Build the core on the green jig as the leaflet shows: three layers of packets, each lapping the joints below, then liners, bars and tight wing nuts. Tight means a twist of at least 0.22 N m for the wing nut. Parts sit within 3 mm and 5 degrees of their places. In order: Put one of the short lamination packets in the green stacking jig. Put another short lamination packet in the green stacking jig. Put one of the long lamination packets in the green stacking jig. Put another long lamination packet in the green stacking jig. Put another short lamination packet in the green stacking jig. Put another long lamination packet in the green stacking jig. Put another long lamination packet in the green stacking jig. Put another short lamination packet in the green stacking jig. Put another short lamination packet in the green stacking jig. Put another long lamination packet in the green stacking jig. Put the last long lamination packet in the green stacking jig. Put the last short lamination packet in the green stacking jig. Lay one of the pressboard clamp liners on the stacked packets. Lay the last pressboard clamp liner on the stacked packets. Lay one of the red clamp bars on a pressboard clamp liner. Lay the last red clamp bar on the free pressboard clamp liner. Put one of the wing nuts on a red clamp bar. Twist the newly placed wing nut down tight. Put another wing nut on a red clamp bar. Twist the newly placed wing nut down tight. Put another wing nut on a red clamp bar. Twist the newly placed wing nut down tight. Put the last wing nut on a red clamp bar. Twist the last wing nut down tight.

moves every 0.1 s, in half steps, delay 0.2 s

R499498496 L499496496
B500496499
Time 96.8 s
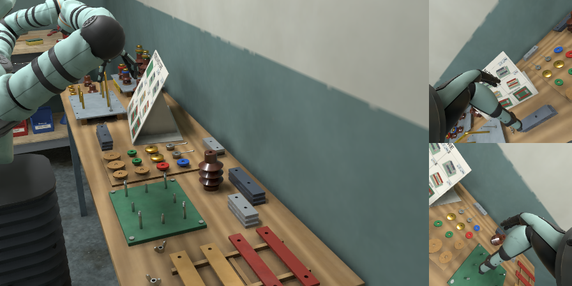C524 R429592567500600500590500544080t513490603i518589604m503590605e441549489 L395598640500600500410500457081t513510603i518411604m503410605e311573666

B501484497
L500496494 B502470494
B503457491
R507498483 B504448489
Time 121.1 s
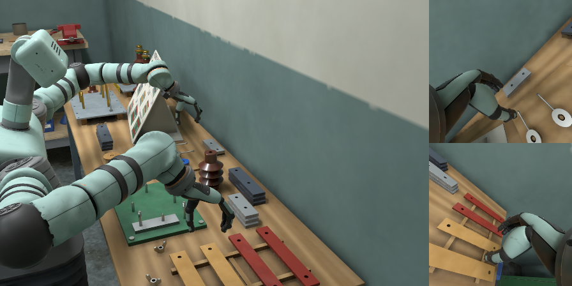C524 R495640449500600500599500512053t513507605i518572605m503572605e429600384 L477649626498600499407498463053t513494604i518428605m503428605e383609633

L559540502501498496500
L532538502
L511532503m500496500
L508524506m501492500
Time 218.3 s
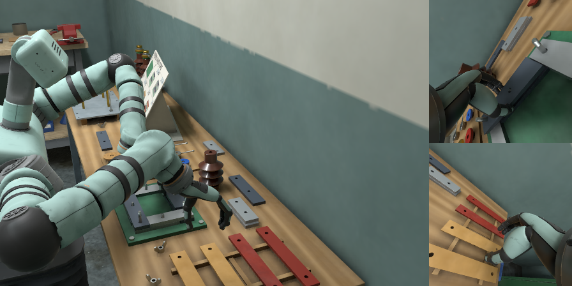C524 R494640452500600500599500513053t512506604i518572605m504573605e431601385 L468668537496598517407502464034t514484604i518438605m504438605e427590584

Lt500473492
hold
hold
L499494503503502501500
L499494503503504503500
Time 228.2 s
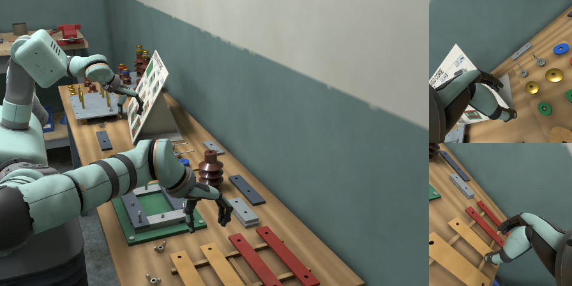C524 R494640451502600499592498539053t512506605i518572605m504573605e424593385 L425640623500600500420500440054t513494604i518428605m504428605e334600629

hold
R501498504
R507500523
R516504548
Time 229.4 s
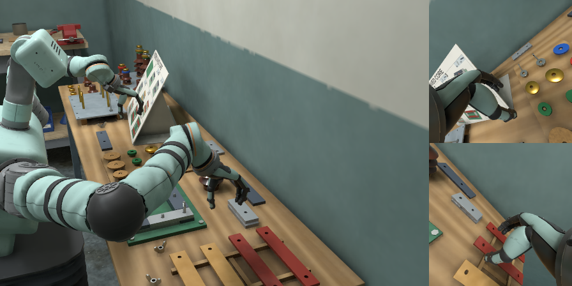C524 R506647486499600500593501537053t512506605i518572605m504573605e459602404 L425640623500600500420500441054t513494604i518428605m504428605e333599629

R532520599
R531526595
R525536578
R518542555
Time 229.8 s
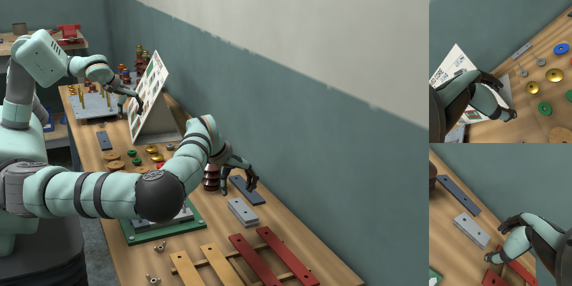C524 R514651509499600499593501537053t512506605i518572605m504573605e474607424 L425640623500600500420500440054t513494604i518428605m504428605e333600629

R509538529
R502530508
R501516497501500497500
hold
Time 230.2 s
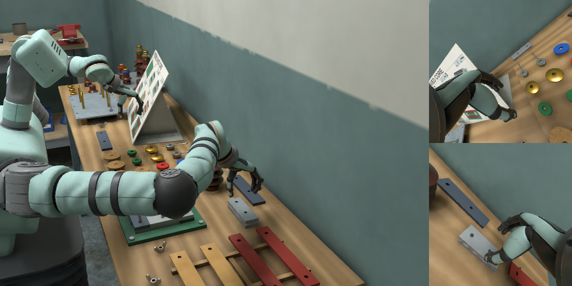C524 R517660520499600499593501537053t512506605i518572605m504573605e478614437 L425641623500600500420500440054t513494604i518428605m504428605e333600629

hold
hold
R497522497501500497500
R495544497503500495500
R497544497
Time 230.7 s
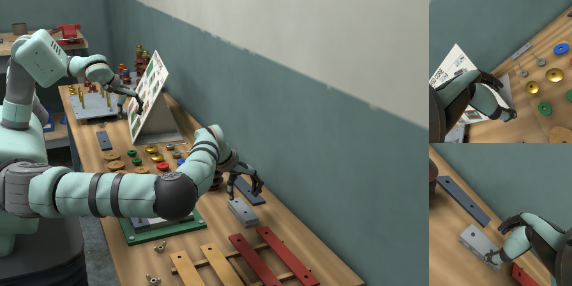C524 R517662519500600500593500537053t512506605i518572605m504573605e479615437 L425640623500600500420500440054t513494604i518428605m504428605e333600629

R499532498t500503500i500497500m499497500
R497520499t501504500m499499500
R497512499t501513500i500492500m500496500
Rt500503500i500498500m500499500
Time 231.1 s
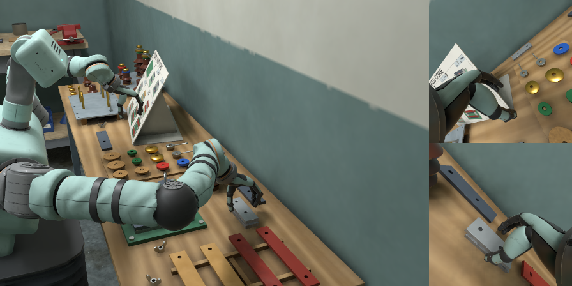C524 R517671519502600501593498537053t512506605i518571605m504572605e479620437 L425640623500600500420500440054t513494604i518428605m504428605e333600629

Rt500499500i500501500m500498500
Rt500498500i500498500m500498500
Rt500499500i500495500m500495500
Ri500495500m500495500
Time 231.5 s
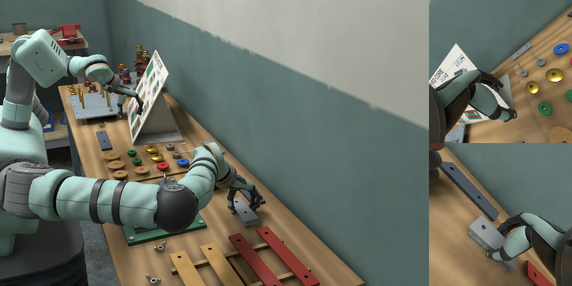C524 R517673519502600501593498537043t513512605i518567605m503570605e479621437 L425640623500600500420500440054t513494604i518428605m504428605e333600629

Ri500495500m500495500
Ri500499500m500495500
Rm500495500
Rm500495500
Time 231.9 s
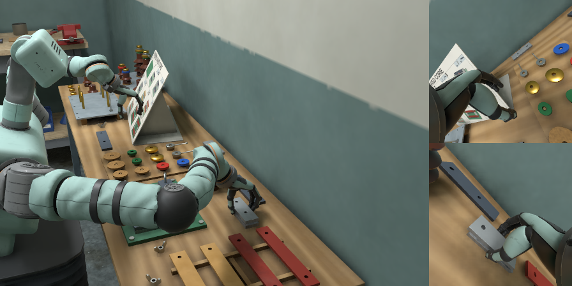C524 R517673519502600501593498537040t513511605i518563605m503565605e479621437 L425640623500600500420500441054t513494604i518428605m504428605e333600629

Rt500506499i500495499m500499499
Rt501516498i500489498m500497499
Rt502525494i499484496m500493497
Rt502525494i499484496m500492498
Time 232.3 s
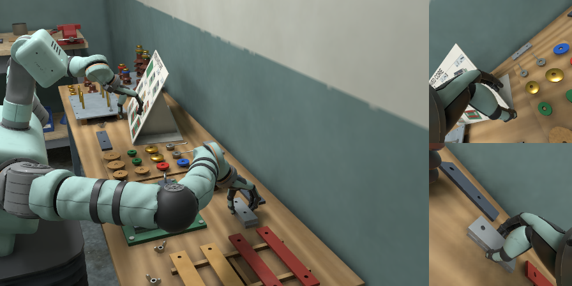C524 R517673519502600501593498537037t513512605i518562605m503561605e479621437 L425640623500600500420500440054t513494604i518428605m504428605e333600629

Rt502526493i499483495m500490497
Ri500482495
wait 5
R497476499500494500500
R494454500500488500500
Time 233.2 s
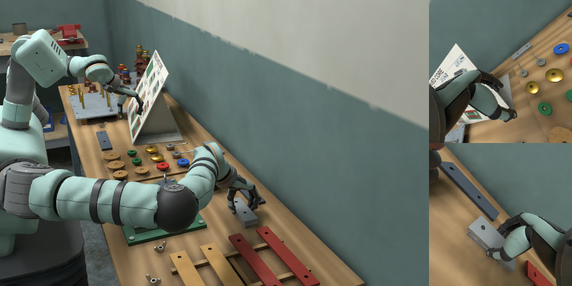C524 R517673519502600501593498537033t513514604i518560605m503561605e479621437 L425640623500600500420500441054t513494604i518428605m504428605e333600629

R484440503499478498500
R471434507500468500500
R456440512500464500500
R446454515500464500500
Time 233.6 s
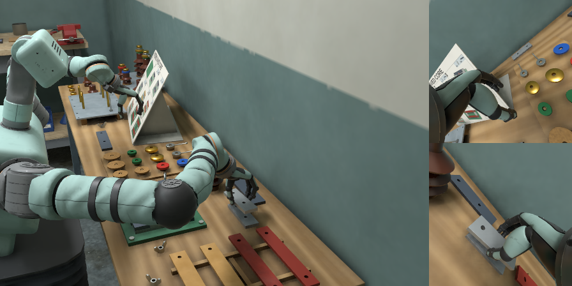C524 R515664520503600501587497549033t513514604i518560605m503561605e478618435 L425640623500600500420500440054t513494604i518428605m504428605e333600629

R439464520500464500500e498486494
R435472521501462502500e499490498
R433478522501462502500e500496500
R432482522501464502500e502498506
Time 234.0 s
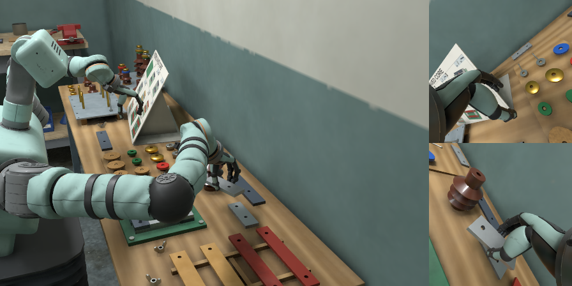C524 R503655524503600501570497571033t513514604i518560605m503561605e477613432 L425641623500600500420500440054t513494604i518428605m504428605e333600629

R430488523501464502500e503500510
R430490523500462500500
R430492523500462500500
R432496522501464502500
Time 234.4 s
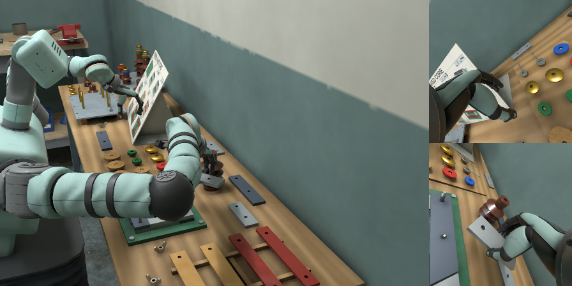C524 R488653529502600502548497588033t513514604i518560605m503561605e477612433 L425640623500600500420500440054t513494604i518428605m504428605e333600629

R432496522501464502500
R429496521501464502500
R431496520500464500500
R432496522500464500500
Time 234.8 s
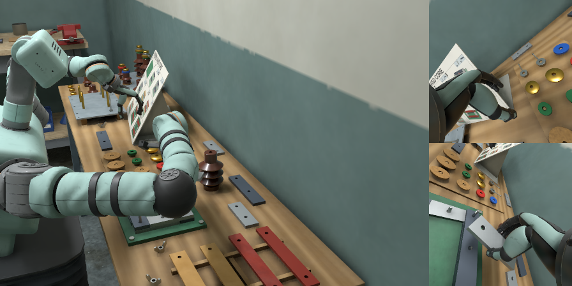C524 R473652535501600503521497598033t513514604i518560605m503561605e479614437 L425640623500600500420500440054t513494604i518428605m504428605e333600629

R430494523501462502500
R432496522501462502500
R433498522500464500500
R435500519500466500500
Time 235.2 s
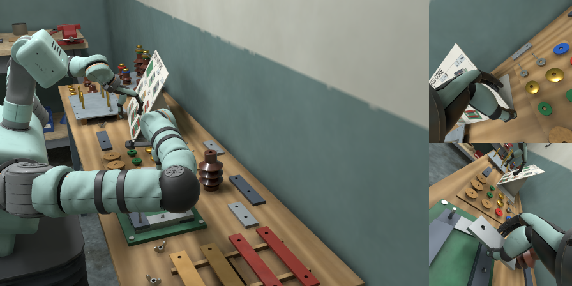C524 R458652540500600503493497600033t513514604i518560605m503561605e480615444 L425640623500600500420500440054t513494604i518428605m504428605e333600629

R442508517501468502500
R454514513501474502500
R473518507500484500500
R489518499500492500500
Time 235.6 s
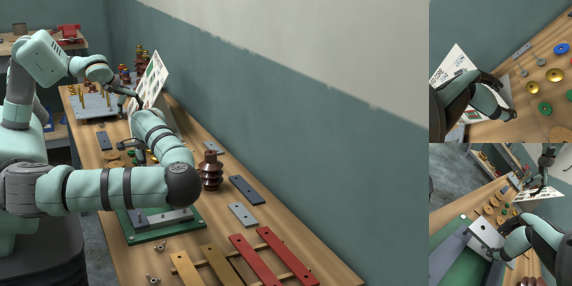C524 R445655545499600502468498595033t513514604i518560605m503561605e481618454 L425641623500600500420500440054t513494604i518428605m504428605e333600629

R497510497
hold
hold
hold
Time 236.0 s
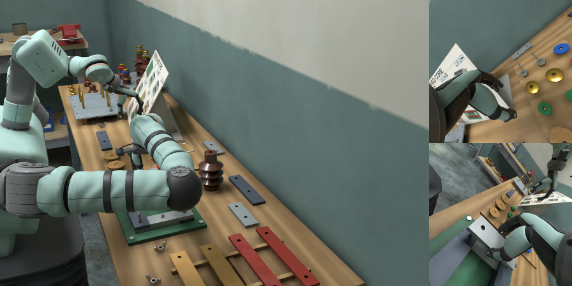C524 R443658546499600502462498593033t513514604i518560605m503561605e480622456 L425640623500600500420500441054t513494604i518428605m504428605e333600629

R497494497499498498500
R494494496
R494496496
R497498497
R499502498
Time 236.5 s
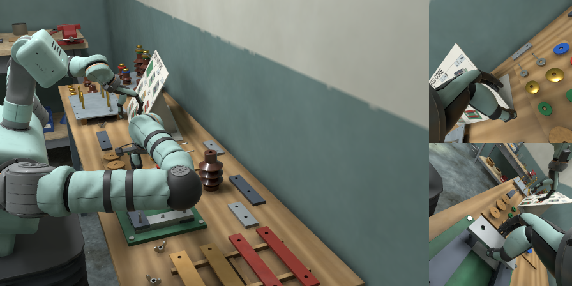C524 R442658545500600502462498592033t513514604i518560605m503561605e480622457 L425641623500600500420500440054t513494604i518428605m504428605e333600629

R499504498
R497508497t501526493m501491498
R497512497
R499510498
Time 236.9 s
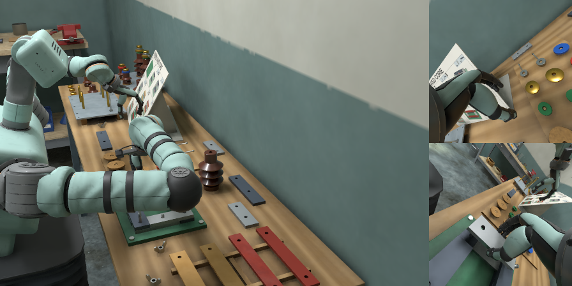C524 R442660545500600502462498592033t513514604i518560605m503561605e480622457 L425641623500600500420500440054t513494605i518428605m504428605e333600629

R499506498
R499504498
R499504498
hold
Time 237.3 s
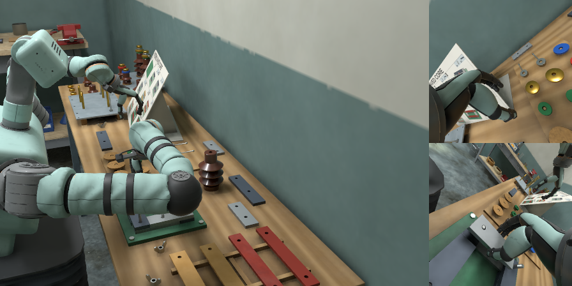C524 R442663545500600502462498592034t512514604i518560605m504561606e480625456 L425640623500600500420500441054t513494604i518428605m504428605e333600629

hold
hold
R497500497501502497500
R497506497503506495500
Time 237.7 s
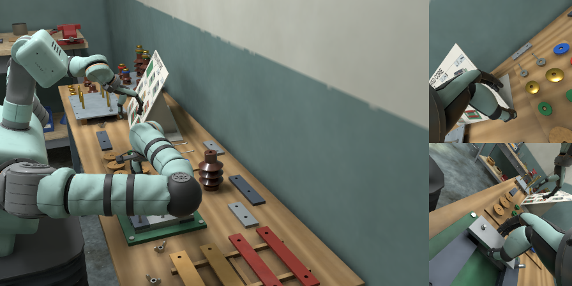C524 R442664545500600502462498592034t512514604i518560605m504561606e480625456 L425641623500600500420500440054t513494604i518428605m504428605e333600629

R497508497503504495500
R497508497
R497512497
R499512496t503526493
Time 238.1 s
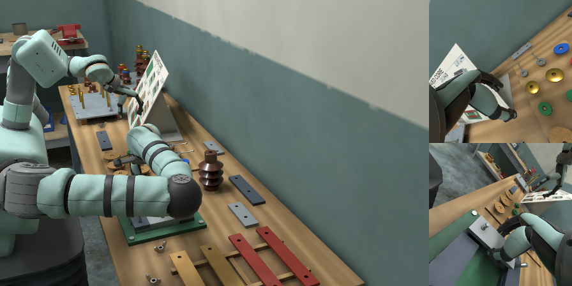C524 R442666545502600503464498593034t512514604i518560605m504561606e480626456 L425641623500600500420500440054t513494604i518428605m504428605e333600629

R499510498
R499506498
hold
hold
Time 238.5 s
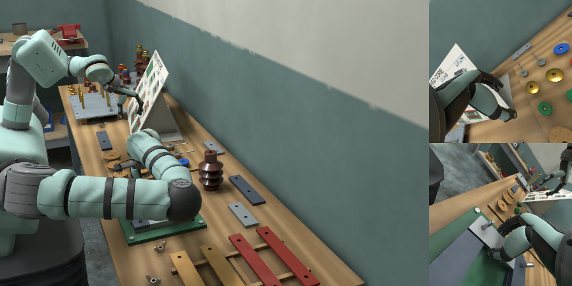C524 R442670545502600503464498593034t512514604i518560605m504561606e480629456 L425641623500600500420500440054t513494604i518428605m504428605e333600629

R499498496t502520496i499487497m500493498 L521500499500502500500t500502500i500497500m500497500
Rt501507499i499495499m500498499 L549504501500504500500t500508500i500492500m500492500
R499498498t500499500i500501500m500501500 L573510504500506500500t500513500i500487500m500486500
Rt500499500i500501500m500501500 L588512505500510500500t500515498i499488499m500485500e590466511
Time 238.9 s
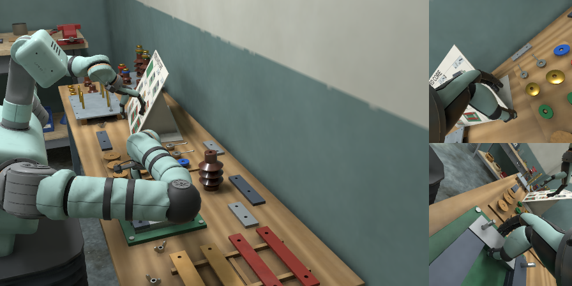C524 R442670545503600503464498593034t513514605i518560605m504561606e480629456 L428641624500600500419500441056t513495605i518426605m504427605e335599629

Rt500499500i500502500m500502500 L596514504501510497500t500510498i499492499e596466504
Rt500498500i500502500m500503500 L596512504501510497500t500505499i500495499
Rt500495500i500506500m500506500 L596514504501510497500
R499492498t500498500i500504500m500504500 L598512504501510497500
